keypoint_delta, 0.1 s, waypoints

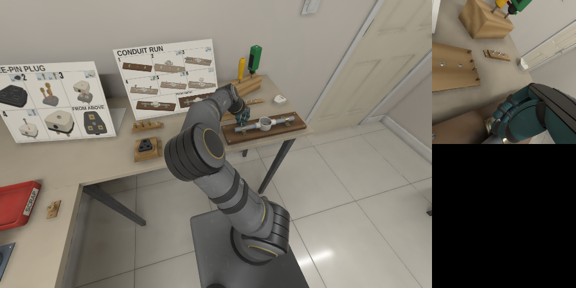R 114 534 521, 4 99 -10, 74 3 67, 4, tips 13 30 104, 20 47 105, 5 47 105. Base. Head -16 53. Camera 577, 0 80 60, 100 0 0

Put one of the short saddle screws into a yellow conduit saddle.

R500502499503501505496500499t500502500i500500500m500499499 B500499500 E499500
